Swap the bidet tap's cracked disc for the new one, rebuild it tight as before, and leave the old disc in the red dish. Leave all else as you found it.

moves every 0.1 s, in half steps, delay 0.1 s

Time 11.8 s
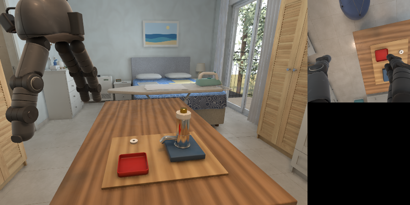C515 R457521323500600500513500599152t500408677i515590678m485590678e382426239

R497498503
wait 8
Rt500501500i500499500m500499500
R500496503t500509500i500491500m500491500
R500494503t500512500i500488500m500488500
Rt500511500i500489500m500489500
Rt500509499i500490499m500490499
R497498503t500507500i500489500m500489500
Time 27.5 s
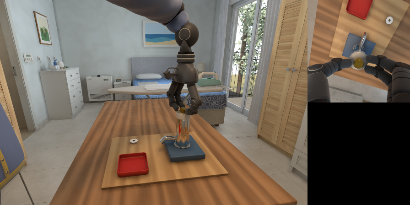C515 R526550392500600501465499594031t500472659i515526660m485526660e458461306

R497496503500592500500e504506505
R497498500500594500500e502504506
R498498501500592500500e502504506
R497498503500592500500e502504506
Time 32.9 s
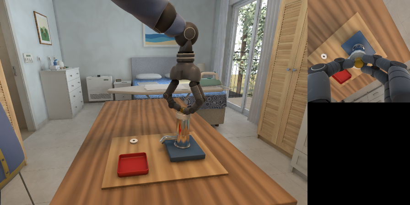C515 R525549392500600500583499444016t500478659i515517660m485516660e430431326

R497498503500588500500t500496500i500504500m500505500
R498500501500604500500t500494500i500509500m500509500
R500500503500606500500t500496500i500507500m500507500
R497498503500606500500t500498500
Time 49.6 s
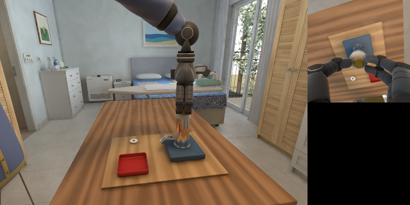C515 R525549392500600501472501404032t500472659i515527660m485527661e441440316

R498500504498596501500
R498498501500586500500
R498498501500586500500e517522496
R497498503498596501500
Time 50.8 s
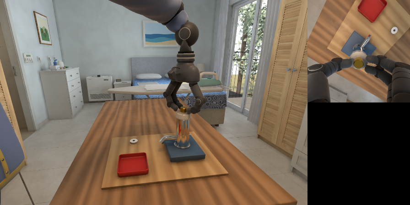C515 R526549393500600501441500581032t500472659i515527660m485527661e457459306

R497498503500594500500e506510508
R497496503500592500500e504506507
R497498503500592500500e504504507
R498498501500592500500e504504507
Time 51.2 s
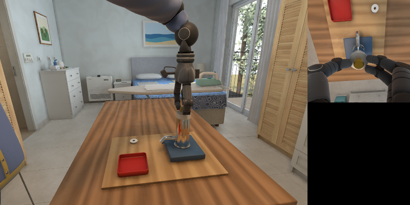C515 R525549392500600500508500600032t500472659i515527660m485527661e458460306

R498498501500592500500e504504507
R498496501500592500500e502504506
R498496501500592500500e502504506
R497498503500590500500e502504506
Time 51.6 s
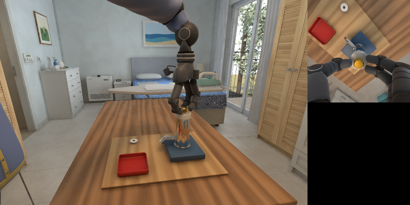C515 R526549392500600500571500570032t500472659i515527660m485527661e457460306

R497498503500560500500
R497498503500524500500
R498498501
hold
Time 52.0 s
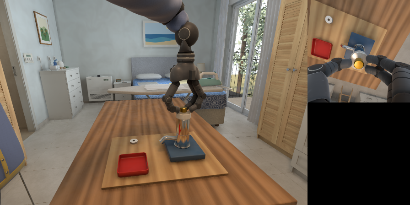C515 R525549393500600500591500541032t500472659i515527660m485527661e458461307

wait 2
Rt500507500i500493500m500493500
Ri500488500m500488500
hold
Rt500498500i500495500m500494499
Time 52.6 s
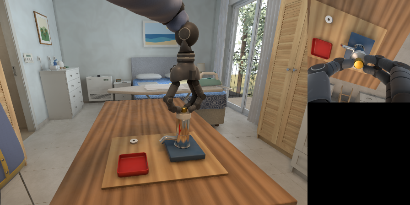C515 R525549392500600500591500541020t500477659i515520660m485520661e458461307

Rt500499499i500500499m500500499
Rt500502498i500500499m500499498
Rt500506497i500497498m500496498
Rt500506497i500496498m500495498
R497496503500484500500t500508497i500494498m500493498e494490508
R497496503500444500500e483474514
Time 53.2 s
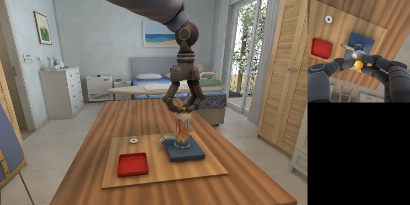C515 R526549392500600500591500541016t500478658i515516659m485516660e458461306

R497496503500412500500i500494498
R497496503500400500500
R497496503500398500500m500493497e481474515
R497496503499398498500
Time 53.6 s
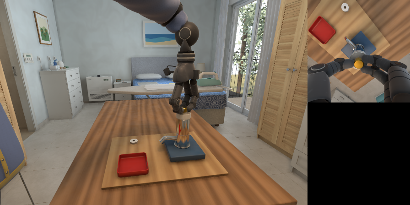C515 R526549392500600500555500584015t500478658i515516660m485516660e454455308

R496496501499398498500
R496496501500396500500e475472520
R497496503500394500500
R496496501499394498500
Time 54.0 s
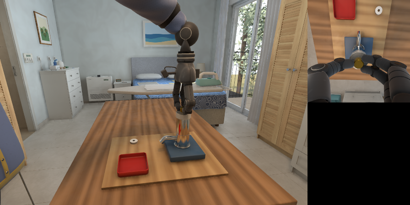C515 R526549392500600501480499598015t500478659i515516660m485516660e448447311

R496496501499394498500
R496496501500394500500e472470528
R497496500500394500500
R497496503499392498500
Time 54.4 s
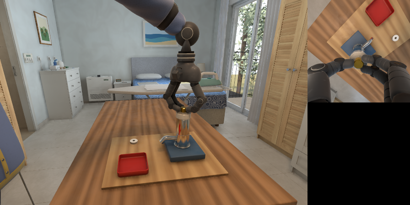C515 R525549392499600501415499553015t500478659i515516660m485515661e442441315

R498496501500394497500
R497496500500394497500
R497496500500394497500e468478534
R496496501500396500500
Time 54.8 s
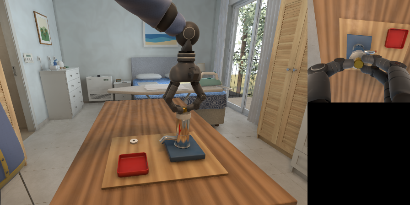C515 R525549392499600500403500475015t500478659i515516660m485515661e435434321

R497496503500398500500
R497496503502402499500e491494515
R497496503502406499500e501500502
R498496501502408499500e506504498
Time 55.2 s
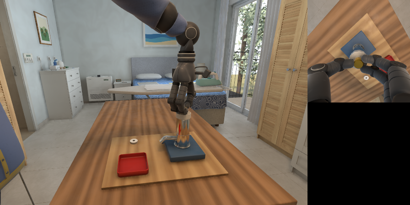C515 R525549392499600500448499414015t500478659i515516660m485515660e429431328

R497496503502408499500e506504498
R497496503502406499500e507506499
R497496503502406499500e506506501
R497496503500408500500e506506501
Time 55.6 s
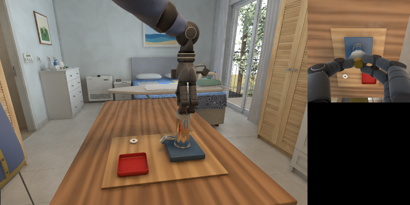C515 R525549392499600500516500401015t500478659i515516660m485515660e429430328

R497496503500408500500e508506501
R497498503500408500500e507506499
R496496501500436500500e507508496
R497492503500472500500
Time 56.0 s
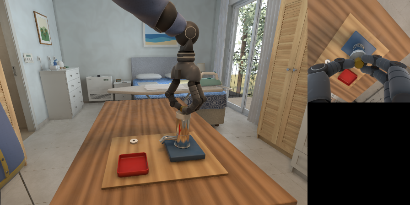C515 R525549392500600500576500435014t500479658i515516660m485515661e429430328

R497490503
Rt500506498i500493496m500493496
hold
hold
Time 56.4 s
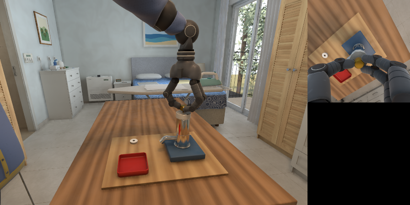C515 R525548392500600500584500445014t500479658i515516660m485515661e428430327

R497482500500504500500e513508487
R493470495500508500500e515506477
R485472481500514500500e511502463
R472486466500520500500e513502446
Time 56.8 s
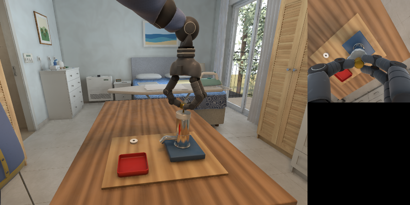C515 R525545392500600500582500443014t500479658i515516660m485515661e430430324

R461506449500528500500e523510417
R454528437500534500500e535524397
R458548439498536501500e543536401
R461564449498536501500e552552409
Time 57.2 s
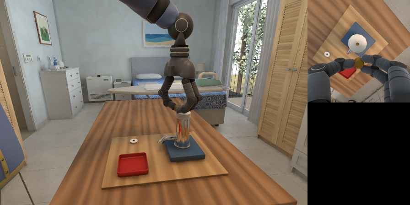C515 R517546381500600501569500428014t500479658i515516660m485515661e433431305

R465574457498536501500e554560417
R466576458498536501500e544556431
R467574460498538501500e534548441
R467574460500538500500e528546446
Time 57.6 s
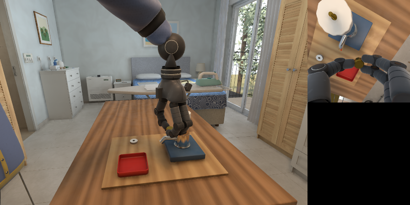C515 R510562370500600500547500412014t500479658i515516660m485515661e443442286

R467574460500536500500
R471574462500534500500
R479572474498528501500
R487564487498520501500
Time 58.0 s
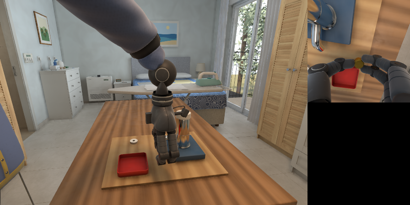C515 R504579361500600500520500402014t500479658i515516660m485515661e448452274

R493546498500510500500
R498526501
R498510501t500505499
hold
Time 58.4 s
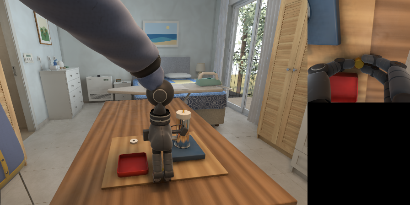C515 R502590359500600500511500401014t500479658i515516660m485515661e452458272

hold
Rt500504498i500495497m500495497
R498500501500498500500t500502499i500498499m500498499
Rt500499500i500501500m500501500
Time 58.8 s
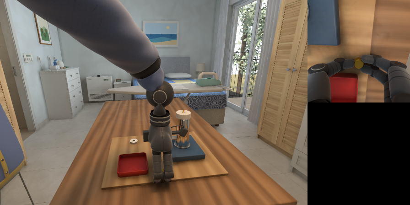C515 R502590359500600500511500401015t500478659i515516660m485515660e452459272

R498498501500498500500t500498500i500502500m500502500
Rt500497500i500504500m500504500
R498494501500498500500t500496500i500505500m500505500
R498480501t500488500i500515500m500516500
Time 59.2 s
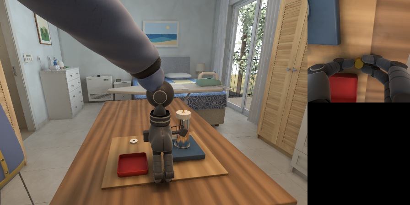C515 R502590359500600500513500401018t500476658i515518660m485517660e452459272

R498460501t500485505i500521507m500523507e486480501
R498434504500506500500t500487508i500518509m500519509e478468502
R502412509500510500500t500492507e475462505
R508400516500514500500t500497504e475460513
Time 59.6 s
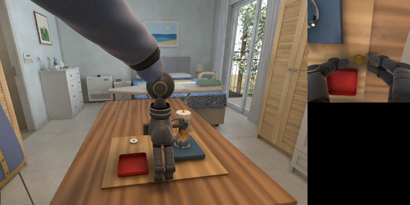C515 R502583359500600500511500401052t500462663i515537666m485537666e449454272

R512398524498516501500
R519400533498516501500
R527404540500516500500
R531410547500516500500
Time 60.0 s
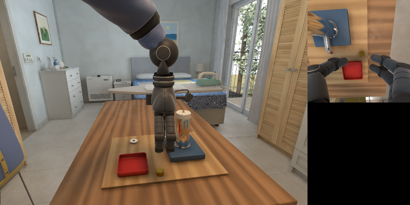C515 R505561364499600500500500400059t500459667i515540669m485541669e443445276

R534416555499516498500t500499500
R542432567499516498500t500499501
R548454575500516500500
R550484578500514500500
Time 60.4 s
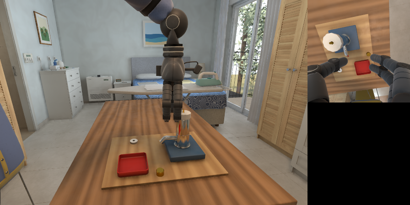C515 R514543375500600500488500401060t500458667i515540669m485541669e441440291

R548504575499512498500e520524600
R536510556499510498500
R519508536499506498500
R510504515
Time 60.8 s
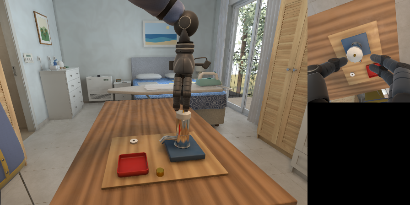C515 R524542390499600500478499402060t500458668i515540669m485541669e445443311

hold
R498496501502500499500
hold
R497500503
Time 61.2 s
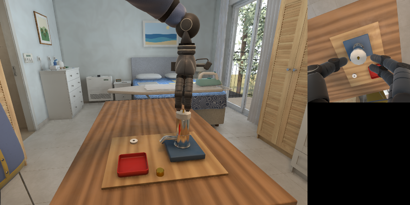C515 R525543392499600500477500403060t500458668i515540669m485541669e445444314

R497512503
R497524503
R498536501
R498542501
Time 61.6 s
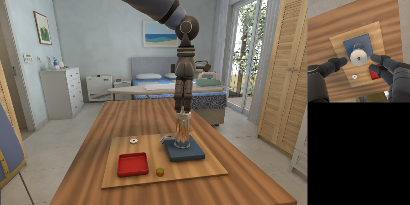C515 R525545393500600500477500403060t500458668i515540669m485541669e447446313

R497534503
R497522503
hold
hold
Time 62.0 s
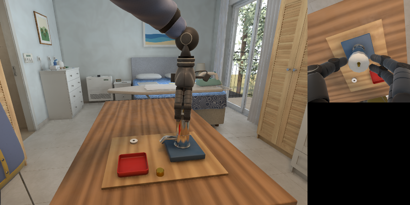C515 R525553392499600500477500403060t500458668i515540669m485541669e450449311

R497498503
hold
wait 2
Rt500505494i500492491m500491491
Rt500509494i500499500m500499500
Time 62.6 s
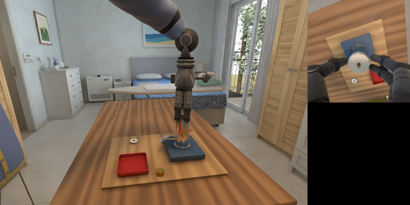C515 R525554392499600500477500403060t500458668i515540669m485541669e450450311

Rt500504499i500498500m500498500
Rt500497503i500502500m500497496
Rt500495504i500501500m500497493
Rt500496502m500497494
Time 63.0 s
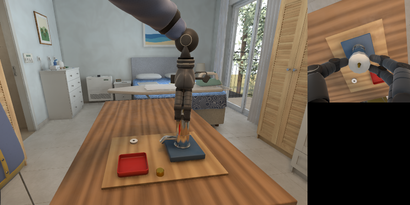C515 R525554393499600500477500403052t500461666i515537666m485535664e450450311

Rm500498498
Rt500501499i500500499m500501500
Rt500506495i500496498m500498499
Rt500510494i500493497m500496498
Rt500511494i500493497m500494497
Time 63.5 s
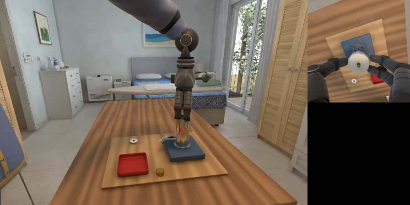C515 R525554392499600500477500403050t500462664i515537665m485533660e450450311

Rt500507497
R498488501
R498470501t500506498i500495498
R497454503500502500500t500507497m500494499
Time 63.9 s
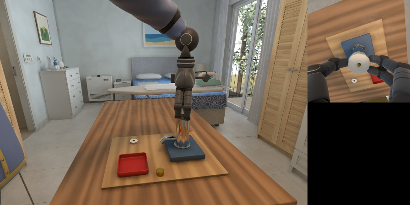C515 R525552392499600500477500403047t500464662i515534664m485532659e450449311

R493444504500504500500t500507496i500495497
R482454512499506498500
R463476525499508498500
R447506536500510500500
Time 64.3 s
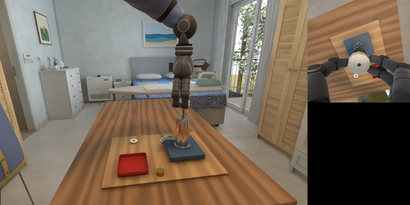C515 R523543394500600500474500404046t500464661i515534663m485532659e446445313

R436534539500514500500
R436562539501516502500
R444580536501518502500
R453588531500518500500
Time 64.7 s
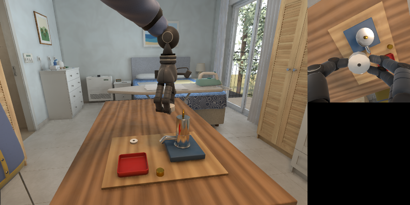C515 R510553402500600500463500407046t500464661i515534663m485532659e448448310

R453590531500518500500
R452590529501518502500e535552505
R452588529501516502500
R462582523500514500500
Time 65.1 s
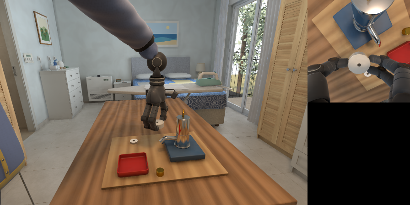C515 R500573408500600500451500413046t500464661i515534663m485532659e456458310

R477574513500512500500t500506498m500493498
R488558507
R495536504
R497518503
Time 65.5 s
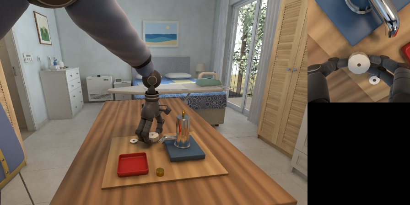C515 R496589411500600500445500416046t500464661i515534663m485532659e462468312

R497506503
hold
R498502501
hold
Rt500503500i500498500m500497499
Rt500500501i500499500m500499500
R498500501t500498503i500501503m500501500
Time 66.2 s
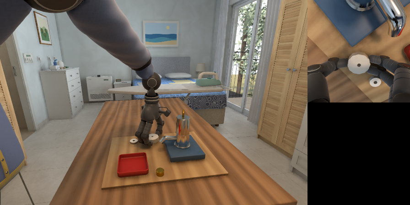C515 R496590411500600500445500416047t500464661i515534662m485532659e462469312

R498496501500498500500t500497504i500503505m500503502
R498492501t500495507i500504507m500504504
R497492500500498500500t500496507i500505508m500504506
R497484500t500495505i500506507m500503504
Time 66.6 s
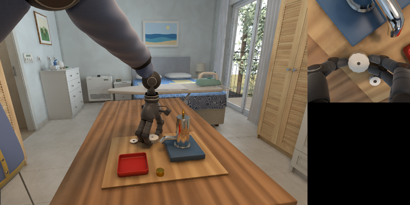C515 R496588411500600500446500416052t500461665i515535666m485535662e462469312

R498474501m500501502
R500452500500504500500t500499499m500502503
R502424499500514500500t500502498i500500498m500503504
R512408493500526500500i500499497e476460496
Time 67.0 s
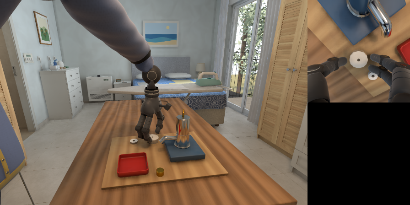C515 R496581411500600500444500417060t500457669i515541672m485538666e461466311

R526406484498532501500t500500499e473456499
R539412476498532501500e465446505
R553420470500532500500e467452504
R562428462500534500500i500501500e477470503
